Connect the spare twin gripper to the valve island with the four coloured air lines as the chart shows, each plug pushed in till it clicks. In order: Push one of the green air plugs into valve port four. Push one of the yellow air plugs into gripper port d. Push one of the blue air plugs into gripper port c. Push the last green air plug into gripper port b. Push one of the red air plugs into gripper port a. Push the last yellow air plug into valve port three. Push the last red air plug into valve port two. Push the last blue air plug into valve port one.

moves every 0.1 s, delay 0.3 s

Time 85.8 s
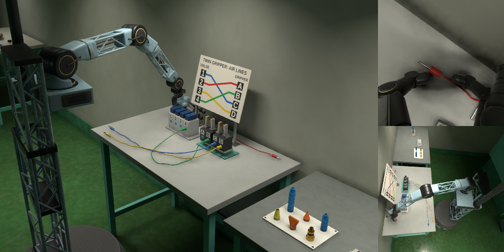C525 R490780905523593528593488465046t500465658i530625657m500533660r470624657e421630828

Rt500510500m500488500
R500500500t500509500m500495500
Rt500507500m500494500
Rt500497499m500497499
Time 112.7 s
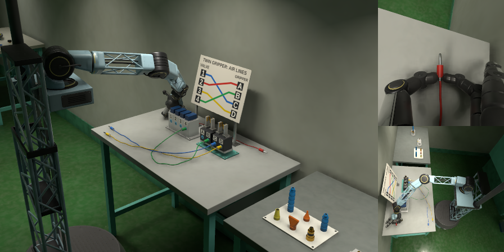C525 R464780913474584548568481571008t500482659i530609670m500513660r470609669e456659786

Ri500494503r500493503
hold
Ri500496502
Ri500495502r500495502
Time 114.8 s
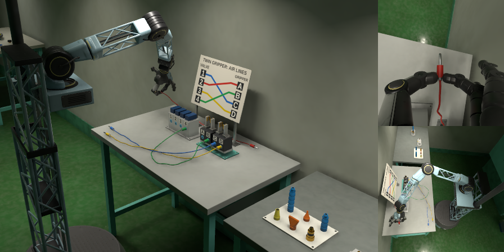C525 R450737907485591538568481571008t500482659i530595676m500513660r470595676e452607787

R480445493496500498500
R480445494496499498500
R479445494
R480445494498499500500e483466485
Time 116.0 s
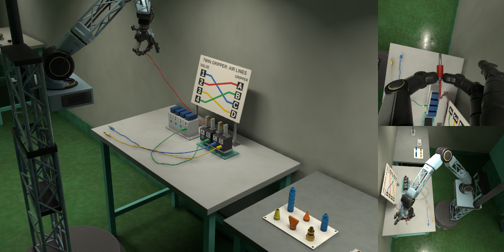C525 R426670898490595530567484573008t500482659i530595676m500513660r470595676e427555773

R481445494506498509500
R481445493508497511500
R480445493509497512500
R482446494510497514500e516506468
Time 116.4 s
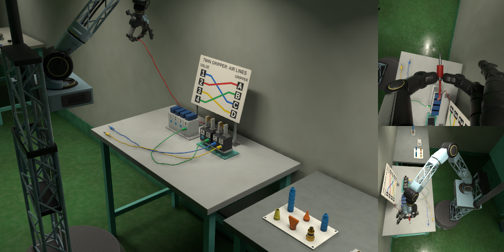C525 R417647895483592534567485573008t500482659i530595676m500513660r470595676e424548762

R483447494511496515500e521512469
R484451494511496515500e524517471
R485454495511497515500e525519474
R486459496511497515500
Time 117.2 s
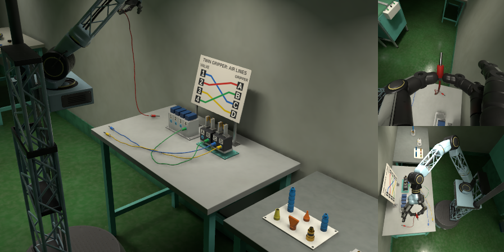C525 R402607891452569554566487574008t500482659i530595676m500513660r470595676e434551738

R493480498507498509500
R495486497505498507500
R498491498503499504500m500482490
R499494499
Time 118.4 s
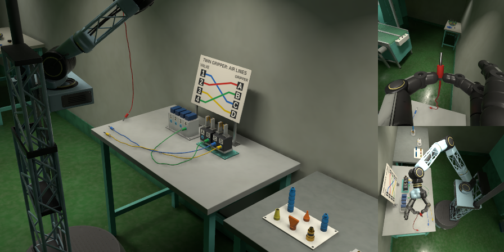C525 R396590889437546562565488575008t500482659i530595676m500513661r470595676e445563730

hold
hold
hold
hold
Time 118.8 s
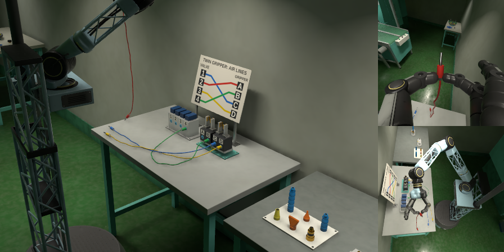C525 R396590889437546562565488575008t500482659i530595676m500513661r470595676e445563730

hold
hold
R504503498
R509507495499501499500
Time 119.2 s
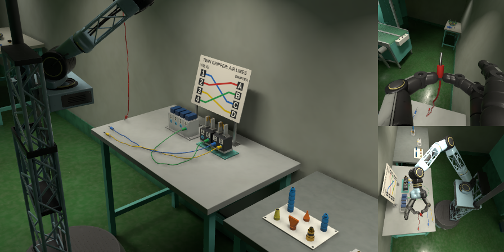C525 R396590889437546562565488575008t500482659i530595676m500513661r470595676e445563730

R517513490499502498500
R523517485499503498500
R531523480499504497500e505507477
R538528477498504496500
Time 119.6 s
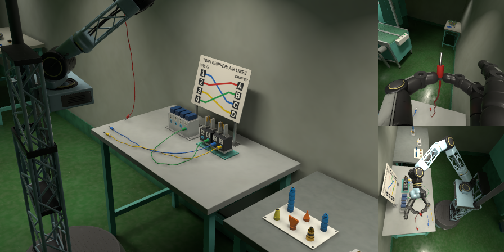C525 R398592888437547562565488575008t500482659i530595676m500513661r470595676e446564729

R541530476498504495500
R540531476498504495500
R540531476498505495500
R540531476497505496500
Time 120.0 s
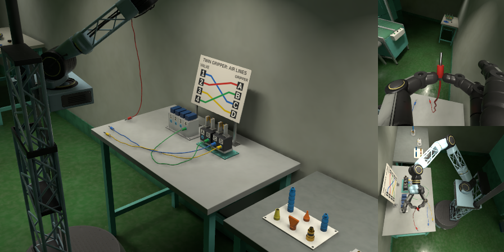C525 R410601881443550565569487571008t500482659i530595676m500513661r470595676e447566720

R540532475497505496500
R537533475498506495500e498505476
R534536475498508494500e496503474
R531537474498509494500e493499475
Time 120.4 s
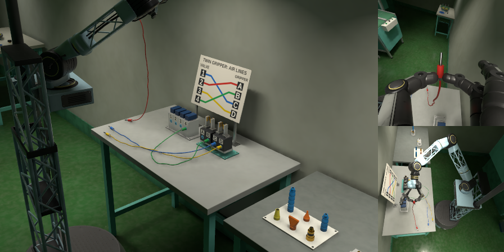C525 R427614871450555567573484567008t500482659i530595676m500513661r470595676e447568710

R528540474498510494500e490495476
R527542473498511494500e488493477
R526542473498512494500e487492480
R526542473498512494500e486490483
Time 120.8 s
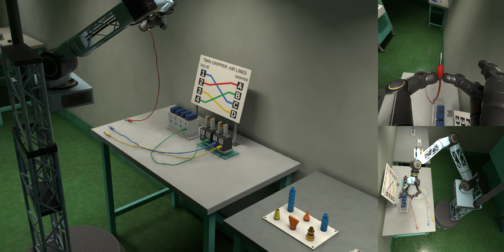C525 R442629860461560570578480560008t500482659i530595676m500513661r470595676e446570700

R525543473498512494500
R525543473498512494500
R525542473498512493500
R525542473497512494500
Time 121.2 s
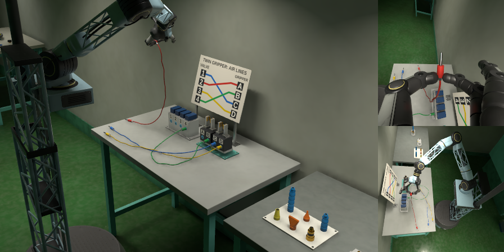C525 R453646849478564574585475547008t500482659i530595676m500513661r470595676e442568691

R524541475496513494500
R523540476495514494500
R518539478494514494500
R515538480493515494500
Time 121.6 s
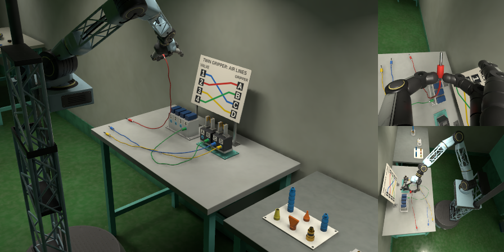C525 R464664838495566575589469533008t500482659i530595676m500513661r470595676e438565688

R513536482493516494500m500481488
R511532484493516495500e485470560
R511533484493516495500e491480558
R512537482493518494500e500492553
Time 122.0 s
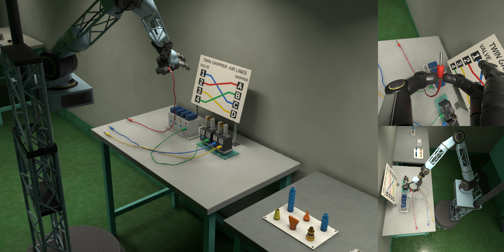C525 R472679829512570570591465520008t500482659i530595676m500513661r470595676e434556699

R512541480494519494500e508504549
R512544479494519495500e514512547
R512546479495519495500e520520545
R513547479495520495500e524529541
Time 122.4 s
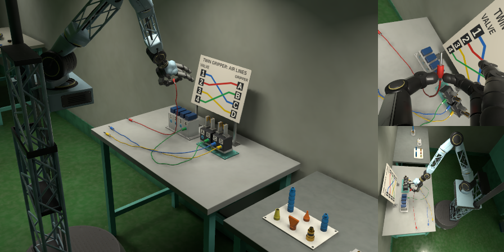C525 R478695821534574558591459500008t500482659i530595676m500513661r470595676e432549718

R513548478496520494500e528536537
R513549478496520494500e530543535
R513549479496519494500
R513550479496519495500
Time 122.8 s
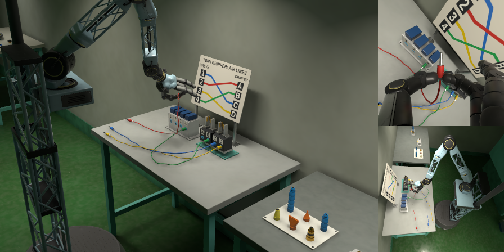C525 R484714812552574543585453479008t500482659i530595676m500513661r470595676e441558733

R513550479496519495500
R515550480496519494500
R516548482497519494500e521557524
R516545484497517495500e517553520
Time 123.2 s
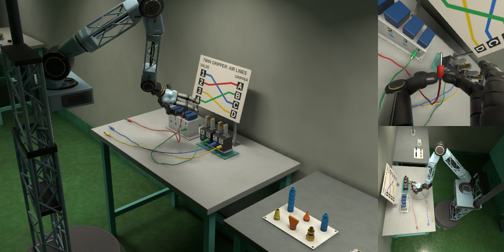C525 R490734802566571524573445460008t500482659i530595676m500513661r470595676e453577745

R516539485497515496500e513545516
R515532488497512497500
R512526493498510498500
R509520495498508499500
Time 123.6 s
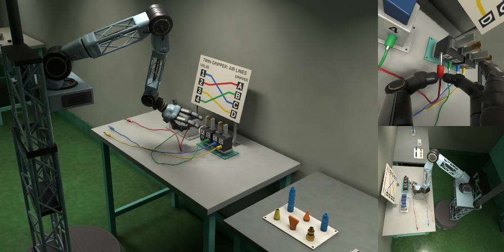C525 R497753793574567503557439445008t500482659i530595676m500513661r470595676e462599753

R506513497499505499500
R505508498499503499500
hold
R501502500
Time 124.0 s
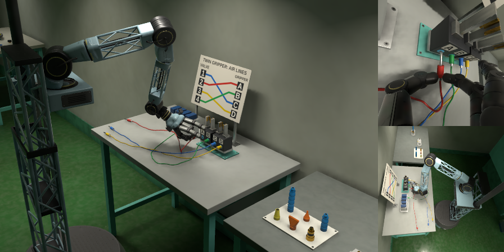C525 R502764789576565489547435440008t500482659i530595676m500513661r470595676e465611758

hold
hold
hold
hold
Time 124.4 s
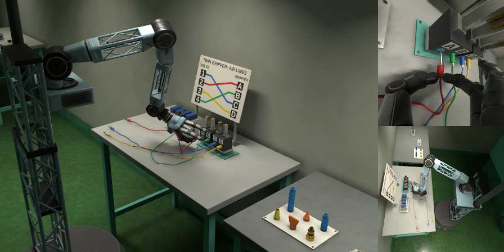C525 R504767788576564487545434439008t500482659i530595676m500513661r470595676e465614759

hold
R497500498
R494500496501500500500
R490499494502499499500
R487499493504497499500
R483499493507495498500
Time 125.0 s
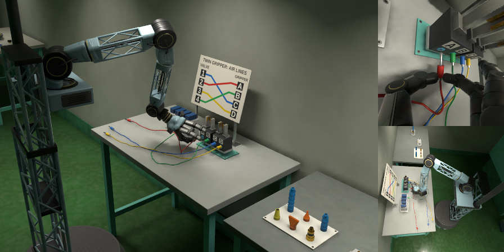C525 R503767788576564487545435439008t500482659i530595676m500513661r470595676e465614759

R481499494510493497500
R478500496513492497500
R476501499516491497500
R473503501517492500500e508517465
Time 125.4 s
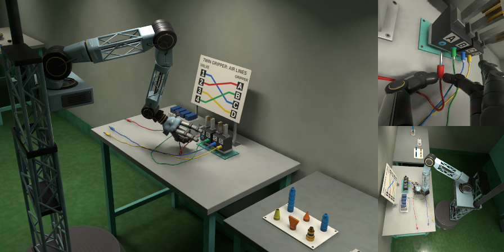C525 R497766785578563495546438437008t500482659i530595676m500513661r470595676e466614755

R471505501516495504500e507514464
R471506502513498509500
R471507502509500513500
R473509502504502517500
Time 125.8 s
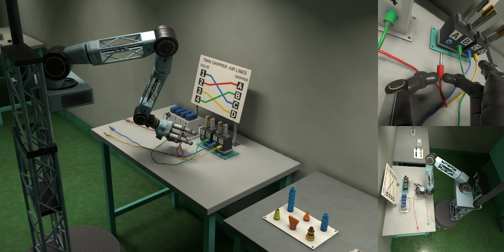C525 R487767785578561517553451430008t500482659i530595676m500513661r470595676e469619744

R476510501500503519500
R482510502498503517500
R486509501497502515500
R491507501498502511500
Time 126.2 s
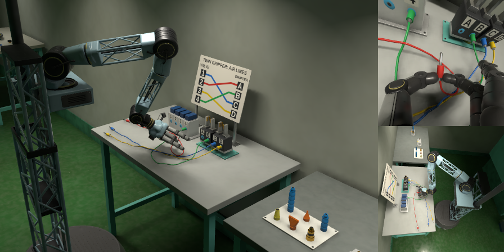C525 R475770786565572522559470425008t500482659i530595676m500513661r470595676e469619735

R495504501499501507500
R497504501499500504500
R499505500499500502500
R500507500
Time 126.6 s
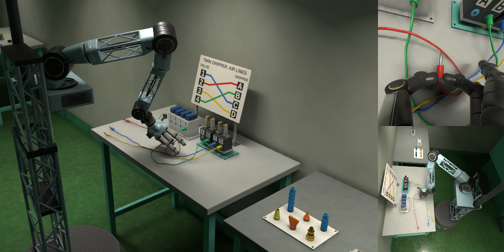C525 R469774787552583518561478424008t500482659i530595676m500513661r470595676e468613735

R500509500
R500508500
R500506500
hold
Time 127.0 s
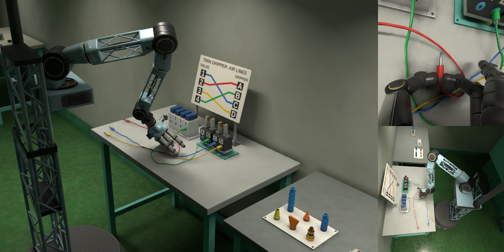C525 R469776787550585517561479424008t500482659i530595676m500513661r470595676e468614736

Rt500513492m500479487
hold
hold
hold
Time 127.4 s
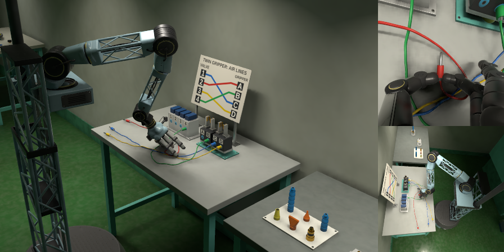C525 R469778787550585517561479424008t500482659i530595676m500513661r470595676e469616737

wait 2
Rm500480487
Rt500509494i500508497m500486491r500508497
Rt500500498i500517491m500499496r500520489
Rt500495499i500522487m500508499r500523487
Rt500494499m500510499r500518488
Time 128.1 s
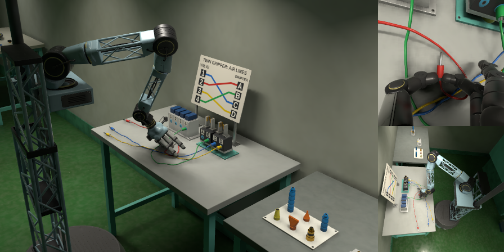C525 R469778787550585517562479424008t500482659i530595676m500513661r470595676e469616737

Rt500493500i500514489m500510501r500513489
Rt500496501i500509492m500504501
Rt500499500
Rt500499500r500503497
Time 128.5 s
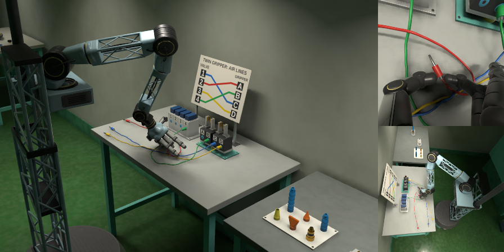C525 R469779787550585517561479424016t500479658i530616664m500518659r470617663e469616736

R500496499t500496500i500501499m500504500r500503497
R499492499r500503497
R499490499r500503497
R500491499r500506494
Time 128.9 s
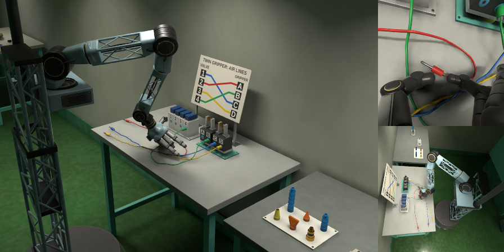C525 R469779787550585517561479424024t500475658i530624657m500522660r470619662e469616736

R500494500500500501500
hold
hold
R500500500
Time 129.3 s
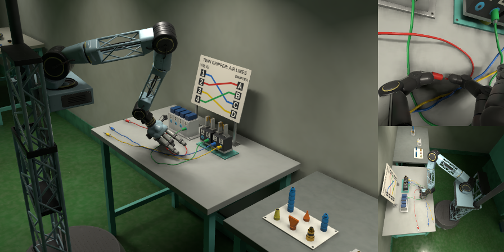C525 R469775786550585517561479424031t500472658i530625657m500526660r470618663e468613736

hold
hold
R500499500501498499500
R500497500501496497500
R500495499502494495500
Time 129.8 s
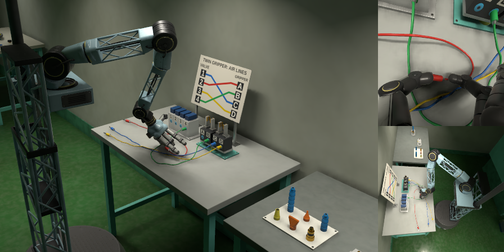C525 R469775786549585517562480424032t500471658i530625657m500526660r470619662e468612736

R500494499503492492500
R500493499504489490500
R500492499505486489500
R501492499506485489500
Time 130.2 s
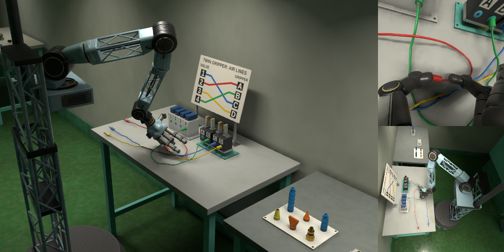C525 R469773786552582522565478428032t500471658i530625657m500526660r470619662e468612734

R501493498507484489500
R500495499507484489500
R500496499507484490500
R501497500508483491500
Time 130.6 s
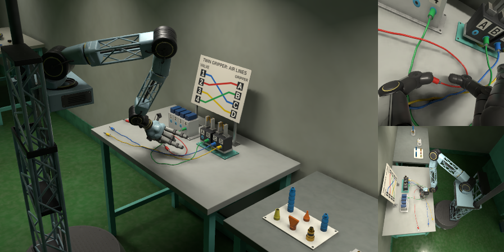C525 R469770786558572538575472440032t500471658i530625657m500526660r470619662e469616727

R502497498508482492500
R501498498507482493500
R501499499506482495500
R501500499505481496500
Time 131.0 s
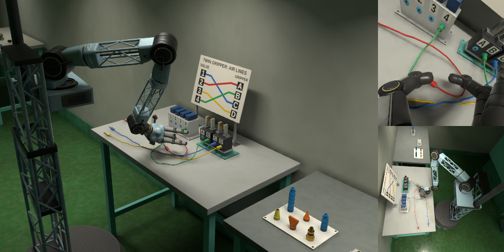C525 R469768787556560558583466456032t500471658i530625657m500526660r470619662e469621717

R502499498504480498500
R501499498502480500500
R501500498500481501500
R501501499497481502500
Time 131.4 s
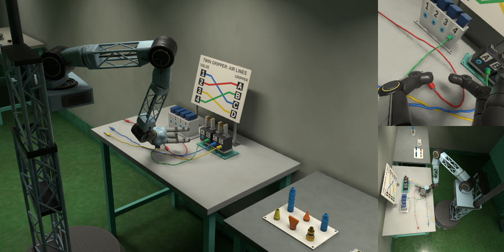C525 R469767787542551575589462476032t500471658i530625657m500526660r470619662e469623709

R502502498493482503500
R503502499490483504500
R502503499488485504500
R502504499486486503500
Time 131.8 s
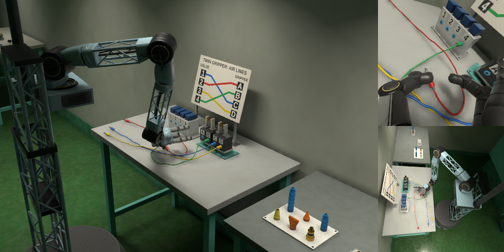C525 R469767786520553582593463501032t500471658i530625657m500526660r470619662e468618709

R501505499484487502500
R501507500483487501500
R501508500484488501500
R501509500485490500500
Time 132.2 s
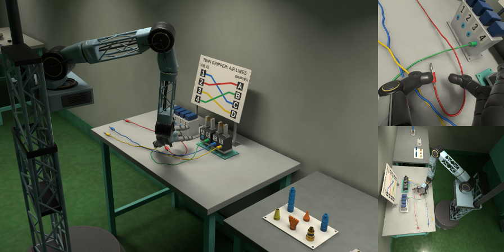C525 R469769785501567574592470526032t500471658i530625657m500526660r470619662e467608721

R501508500487492499500
R500506501491494499500
R500504500494496499500
hold
